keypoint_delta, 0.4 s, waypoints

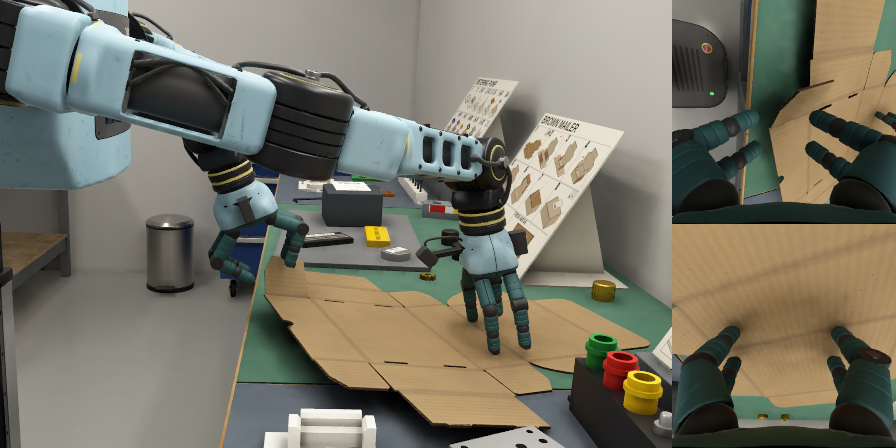R 230 336 911, 22 98 1, -7 1 100, 95, tips 20 -54 132, 19 58 132, -19 59 131, -19 -59 131. L -79 294 964, 36 93 8, 91 -37 21, 45, tips 19 31 114, 19 -31 114, -19 -30 114, -19 31 114. Base. Camera 357, 1 22 98, 100 -4 0

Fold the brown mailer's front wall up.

R497507486523501531473499498t498498500i500497501m500500500r500500500 L492544456530469525535494513t500501500i500499500m500499500r500501500
